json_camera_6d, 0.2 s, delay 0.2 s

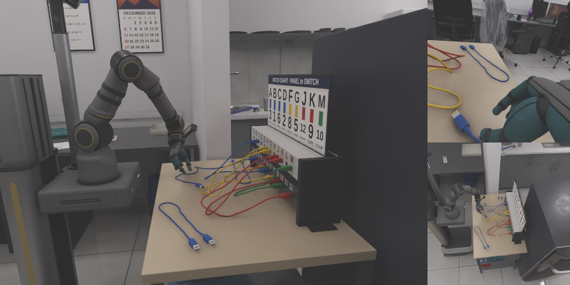R -100 100 1044, 53 84 -9, -48 22 -85, 14, tips 13 21 104, 13 57 105, 5 37 62. Base. Camera 394, -3 -97 -23
{"arm": {"position": [-0.100, 0.100, 1.044], "rotation": [0.696, -0.492, -0.523, -0.483, 0.217, -0.848], "gripper": 0.014, "thumb": [0.013, 0.021, 0.104], "index": [0.013, 0.057, 0.105], "middle": [0.005, 0.037, 0.062]}, "base": [0.000, 0.000, 0.000]}

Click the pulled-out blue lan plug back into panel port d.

{"arm": {"position": [-0.079, 0.125, 1.048], "rotation": [0.639, -0.548, -0.540, -0.516, 0.215, -0.829], "gripper": 0.014, "thumb": [0.013, 0.021, 0.104], "index": [0.013, 0.058, 0.105], "middle": [0.005, 0.037, 0.062]}, "base": [0.000, 0.000, 0.000]}
